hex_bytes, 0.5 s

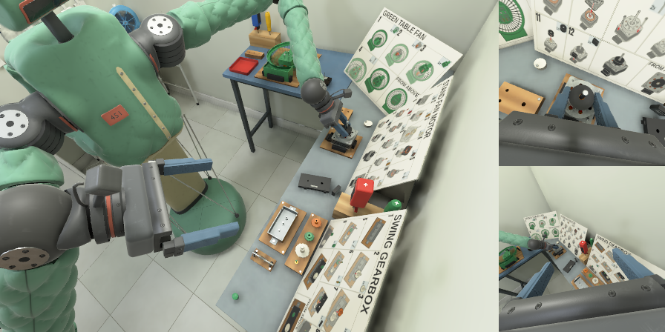R -106 299 162, 81 48 34, 39 0 -92, 110. L 243 733 633, 58 78 -23, -38 1 -93, 43. Camera 824, -15 81 56, 98 18 0

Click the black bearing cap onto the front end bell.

7FF80C81280080080000082E7FE7D67F38007F1B27
